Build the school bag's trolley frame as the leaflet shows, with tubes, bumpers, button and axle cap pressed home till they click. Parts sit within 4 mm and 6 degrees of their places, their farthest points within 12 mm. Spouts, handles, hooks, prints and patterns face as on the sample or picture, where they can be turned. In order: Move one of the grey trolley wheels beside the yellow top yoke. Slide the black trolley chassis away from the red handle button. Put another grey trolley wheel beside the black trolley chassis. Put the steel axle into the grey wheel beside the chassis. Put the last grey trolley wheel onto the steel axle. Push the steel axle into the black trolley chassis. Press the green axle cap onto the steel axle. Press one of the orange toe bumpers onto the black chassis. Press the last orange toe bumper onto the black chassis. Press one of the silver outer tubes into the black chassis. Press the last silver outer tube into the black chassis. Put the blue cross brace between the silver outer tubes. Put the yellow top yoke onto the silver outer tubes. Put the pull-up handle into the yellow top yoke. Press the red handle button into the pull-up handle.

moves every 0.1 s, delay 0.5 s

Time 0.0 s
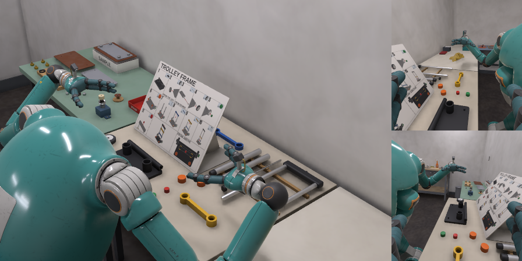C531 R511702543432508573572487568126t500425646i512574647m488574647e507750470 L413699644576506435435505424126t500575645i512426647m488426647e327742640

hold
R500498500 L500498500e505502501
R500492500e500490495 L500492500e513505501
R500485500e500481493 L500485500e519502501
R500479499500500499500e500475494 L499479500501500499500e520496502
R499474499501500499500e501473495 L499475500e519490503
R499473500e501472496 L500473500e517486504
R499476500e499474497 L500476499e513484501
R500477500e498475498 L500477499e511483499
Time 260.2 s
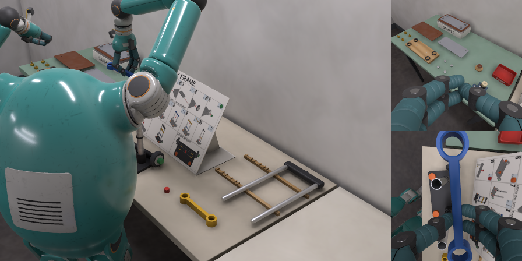C531 R440680652496600505572499570006t500489645i512512646m488512646e498601606 L356669698520564574597500474000t500511643i512501644m488501645e301683624

R500516497 Lt500497499i500502499m500502499
R500514499 Lt500504502i500497502m500497502
R500511500 Lt500505502i500496502m500496502
R500509500
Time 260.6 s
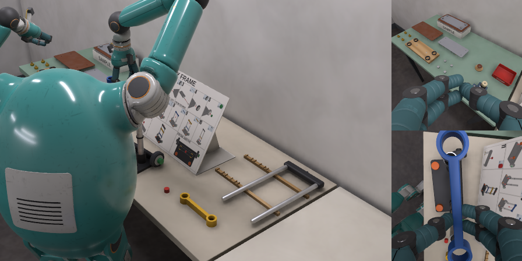C531 R440689639499600507572496569006t500489645i512512646m488512646e499598603 L356669698520564574597500474000t500511643i512501644m488501644e301683624

R500506500 Lt500499500i500500499m500500499
R501506500 Lt500493497i500506497m500505497
Lt500488494i500509495m500509495
Lt500490495
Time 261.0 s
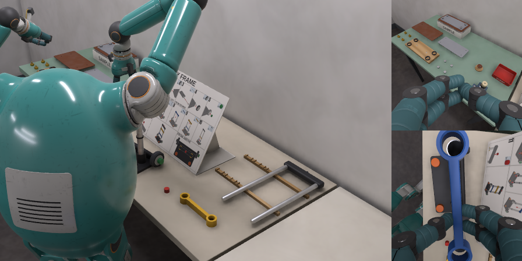C531 R440695638499600507572496569006t500489645i512512646m488512646e498600604 L356669698520564574597500474000t500511643i512501645m488501645e301683624

Lt500497499i500502499m500502499
R500501500 Lt500504502i500497502m500497502
R500493500 Lt500505502i500496502m500496502
R500486501
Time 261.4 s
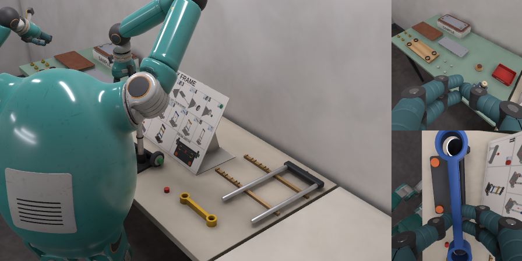C531 R440696638499600507572496569006t500489645i512511645m488512645e498600605 L356669698520564574597500474000t500511643i512501644m488501644e301683624

R500481501 Lt500499500i500501500m500501500
R499480506 Lt500492497i500506498m500506498
R497479517 Lt500488495i500509496m500509496
R495478527 Li500508496m500508496
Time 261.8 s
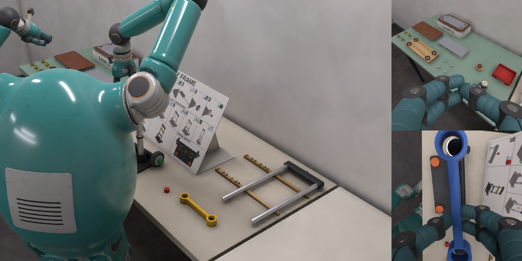C531 R440696637499600507572496569006t500489645i512511645m488512645e498600605 L356669698520565574597500474000t500511643i512501644m488501644e301684624

R493479534e487501508 Lt500497499i500502499m500502499
R493483533 Lt500504501i500497501m500497501
R494486527 Lt500505501i500496501m500496501
R497491517 Lt500504501i500497501m500497501
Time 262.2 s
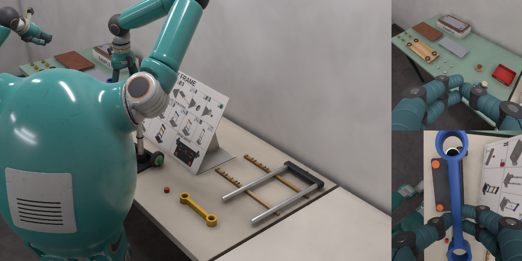C531 R440688640499600507572496569006t500489645i512512645m488512646e500599603 L356668698520564574597500474000t500510643i512501645m488501645e301683624

R499496507 Lt500499500i500501500m500501500
Lt500492497i500506497m500506497
Lt500488495i500509496m500509496
Li500508496m500508496
